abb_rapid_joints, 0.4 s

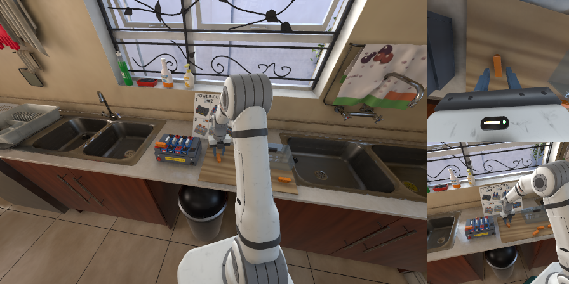R joints 6 31 105 0 44 1, 579 -57 61, 0 0 -100, -12 -99 0, 36. Torso joints 533. Base. Camera 5 128 673, 73 -19 -66, -26 -97 0
MoveAbsJ [6.2,31.2,105.2,-0.2,43.5,0.8], vmax, fine, tool0;
g_MoveTo 36.1;
Set_torso [533.4];
Set_base [0.0,0.0,0.0];

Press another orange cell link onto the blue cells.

MoveAbsJ [6.1,32.6,105.5,-0.3,41.8,0.8], vmax, fine, tool0;
Set_base [0.3,0.0,0.0];
